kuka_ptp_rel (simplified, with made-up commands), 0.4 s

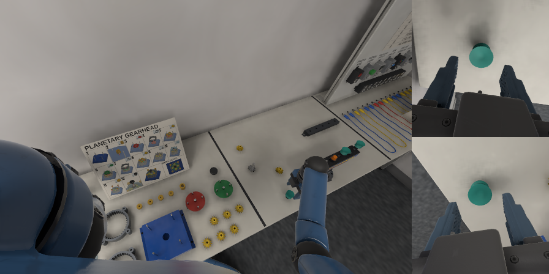R joints 4 19 75 0 -94 -122, 553 -250 84, 0 0 -100, 89 47 0, 58. L joints 71 28 61 0 -89 -118, 249 708 84, 0 0 -100, -73 -68 0, 58. Torso joints 838. Base. Camera 102 24 908, 59 20 -78, 32 -95 0

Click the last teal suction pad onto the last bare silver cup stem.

R: PTP_REL {A1 0.03, A2 0.17, A3 -2.12, A4 0.00, A5 1.94, A6 -0.03}
L: PTP_REL {A1 -0.02, A2 0.34, A3 -2.55, A4 0.00, A5 2.20, A6 0.02}
